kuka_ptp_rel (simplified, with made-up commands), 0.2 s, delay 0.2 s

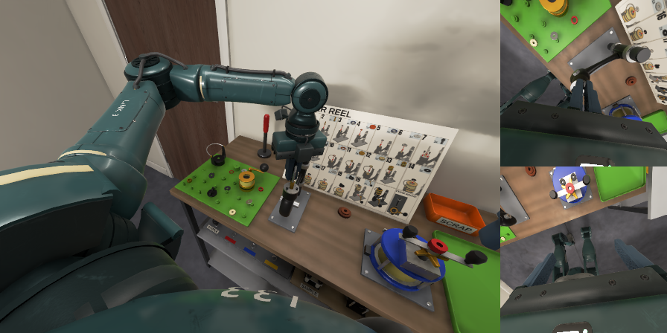R joints 131 45 -94 119 -52 98 -105, 317 -154 317, 0 0 -100, 0 -100 0, 110. L joints 107 43 -99 108 102 -88 110, 431 166 171, 0 0 -100, 72 -69 0, 5. Torso joints 332. Base. Head 37 40. Camera 97 51 482, 61 46 -64, 60 -80 0

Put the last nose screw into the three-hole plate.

L: PTP_REL {A1 -0.37, A2 0.02, A3 -0.16, A4 0.10, A5 -0.39, A6 0.33, A7 0.06}
L: GRIP(0.4)
